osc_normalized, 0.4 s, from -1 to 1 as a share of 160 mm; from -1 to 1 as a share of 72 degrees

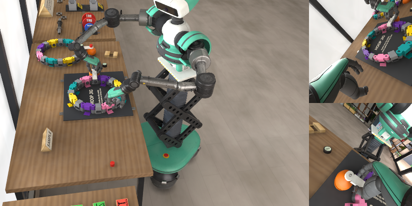R 484 -207 75, -4 -1 -100, -96 26 4, 23, tips 16 27 124, 23 65 125, 7 65 125, -10 43 56, -22 42 51. L 520 247 152, 0 -1 -100, -72 70 -1, 44, tips 16 -17 124, 24 -76 125, 6 -76 125, -10 -40 66, -21 -39 59. Base. Camera 1001 1449 1187, -40 -68 -62, -89 45 8

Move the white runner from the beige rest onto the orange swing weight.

[0.003, 0.000, -0.042, 0.000, 0.000, 0.000, 0.84, 0.000, 0.000, 0.000, 0.000, 0.000, 0.000, 0.000, 0.000, 0.000, 0.000, 0.000, 0.000, 0.000, 0.000, 0.000, 0.000, 0.000, 0.000, 0.000, 0.000, 0.000, 0.07, 0.000, 0.000, 0.000, 0.000, 0.000, 0.000, 0.000, 0.000, 0.000, 0.000, 0.000, 0.000, 0.000, 0.000, 0.000, 0.000, 0.000, 0.000]
